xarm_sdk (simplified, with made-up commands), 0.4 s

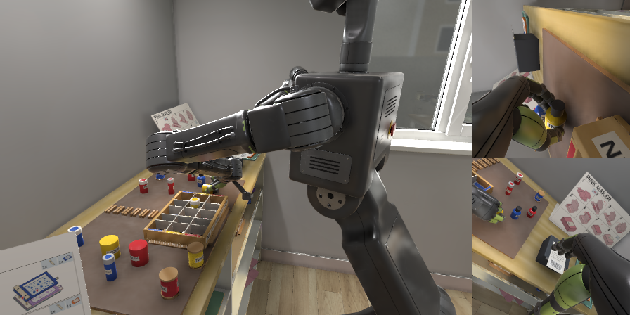R 402 -302 1050, -1 0 -100, 92 40 -1, 96, tips 15 -12 123, 21 106 124, 4 106 125, -13 107 122, -28 104 102. L 506 -40 831, 74 18 -65, -24 97 0, 29, tips 15 -25 124, 23 -70 125, 7 -69 125, -10 -40 61, -21 -40 55. Base. Camera -159 684 1301, 56 -76 -33, -80 -60 0
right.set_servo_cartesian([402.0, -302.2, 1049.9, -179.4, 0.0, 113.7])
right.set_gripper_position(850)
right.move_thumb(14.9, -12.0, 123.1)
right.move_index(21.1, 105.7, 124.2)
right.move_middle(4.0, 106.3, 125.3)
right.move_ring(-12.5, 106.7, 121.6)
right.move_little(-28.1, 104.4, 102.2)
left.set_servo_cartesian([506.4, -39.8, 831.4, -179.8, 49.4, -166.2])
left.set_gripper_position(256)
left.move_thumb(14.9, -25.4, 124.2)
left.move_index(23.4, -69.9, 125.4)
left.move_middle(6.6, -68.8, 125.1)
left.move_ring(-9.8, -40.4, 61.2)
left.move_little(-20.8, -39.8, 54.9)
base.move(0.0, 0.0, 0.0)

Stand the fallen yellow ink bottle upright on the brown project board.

right.set_servo_cartesian([402.0, -302.1, 1049.9, -179.3, 0.0, 113.7])
left.set_servo_cartesian([506.3, -40.2, 846.2, -179.5, 48.2, -165.5])
left.set_gripper_position(124)
left.move_thumb(15.8, -37.9, 121.3)
left.move_index(22.7, -64.2, 124.3)
left.move_middle(6.4, -62.7, 123.4)
left.move_ring(-9.8, -41.3, 57.2)
left.move_little(-20.8, -39.9, 52.1)
